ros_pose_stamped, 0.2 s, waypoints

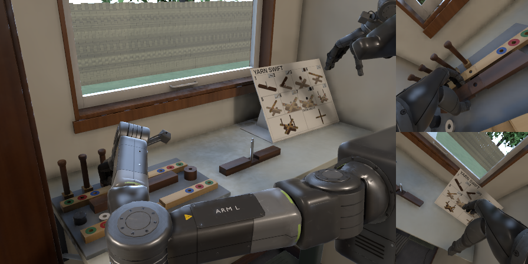R 437 -311 1184, 0 0 -100, 100 8 0, 96, tips 15 -12 123, 21 106 124, 4 106 125, -13 107 122, -28 104 102. L 527 439 918, 1 0 -100, -99 -12 -1, 40, tips 15 -18 124, 23 -74 125, 6 -73 125, -10 -40 66, -22 -39 59. Base. Camera -246 672 1406, 79 -48 -37, -52 -85 -1
right_pose: {position: {x: 0.4370, y: -0.3105, z: 1.1837}, orientation: {x: 0.680, y: 0.734, z: 0.001, w: 0.002}}
right_gripper: {position: 0.0960}
right_thumb: {thumb_x: 0.0150, thumb_y: -0.0120, thumb_z: 0.1231}
right_index: {index_x: 0.0211, index_y: 0.1056, index_z: 0.1242}
right_middle: {middle_x: 0.0040, middle_y: 0.1063, middle_z: 0.1253}
right_ring: {ring_x: -0.0125, ring_y: 0.1067, ring_z: 0.1216}
right_little: {little_x: -0.0281, little_y: 0.1044, little_z: 0.1022}
left_pose: {position: {x: 0.5274, y: 0.4389, z: 0.9178}, orientation: {x: -0.748, y: 0.663, z: -0.003, w: 0.005}}
left_gripper: {position: 0.0402}
left_thumb: {thumb_x: 0.0150, thumb_y: -0.0182, thumb_z: 0.1241}
left_index: {index_x: 0.0234, index_y: -0.0736, index_z: 0.1249}
left_middle: {middle_x: 0.0062, middle_y: -0.0732, middle_z: 0.1245}
left_ring: {ring_x: -0.0101, ring_y: -0.0403, ring_z: 0.0658}
left_little: {little_x: -0.0218, little_y: -0.0386, little_z: 0.0592}
base: {forward: 0.0000, left: 0.0000, turn_left: 0.000}

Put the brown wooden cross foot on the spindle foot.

right_pose: {position: {x: 0.4375, y: -0.3103, z: 1.1838}, orientation: {x: 0.680, y: 0.734, z: 0.000, w: 0.001}}
right_thumb: {thumb_x: 0.0149, thumb_y: -0.0120, thumb_z: 0.1231}
left_pose: {position: {x: 0.5273, y: 0.4387, z: 0.9142}, orientation: {x: -0.748, y: 0.664, z: -0.001, w: 0.002}}
left_gripper: {position: 0.0329}
left_thumb: {thumb_x: 0.0150, thumb_y: -0.0234, thumb_z: 0.1247}
left_index: {index_x: 0.0234, index_y: -0.0701, index_z: 0.1254}
left_middle: {middle_x: 0.0065, middle_y: -0.0713, middle_z: 0.1256}
left_ring: {ring_x: -0.0102, ring_y: -0.0407, ring_z: 0.0660}
left_little: {little_x: -0.0209, little_y: -0.0386, little_z: 0.0589}
base: {forward: 0.0000, left: 0.0001, turn_left: 0.000}
